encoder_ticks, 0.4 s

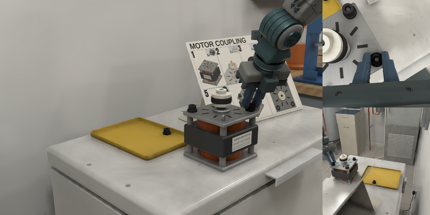R joints -61 -1 -28 138 -49 39 -78, 410 104 151, 44 -27 -86, -51 -86 0, 18. Torso joints 492. Camera -86 934 423, 67 -68 -29, -72 -69 -2
1355,2042,1734,3615,1494,2490,1159,18,492

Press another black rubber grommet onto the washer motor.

1358,2061,1734,3621,1483,2469,1179,12,492
